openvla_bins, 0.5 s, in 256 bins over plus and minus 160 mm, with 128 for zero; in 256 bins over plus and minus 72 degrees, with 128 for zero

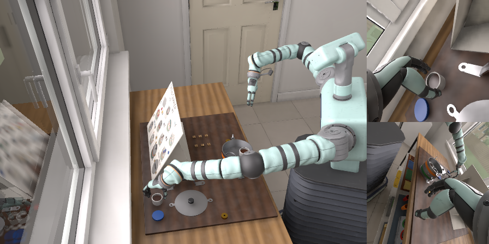R 348 -108 1753, 4 80 61, -38 57 -73, 48, tips 13 9 105, 20 69 106, 5 69 105. L -110 306 1429, 4 79 61, 97 12 -23, 54, tips 13 -6 104, 20 -73 106, 5 -73 105. Base. Camera 1954, -4 -79 -61

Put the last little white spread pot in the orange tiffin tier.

128 128 128 128 128 128 151 128 128 128 128 128 128 128 128 128 128 135 133 127 128 129 161 128 125 128 128 130 128 128 131 128 128 128 128
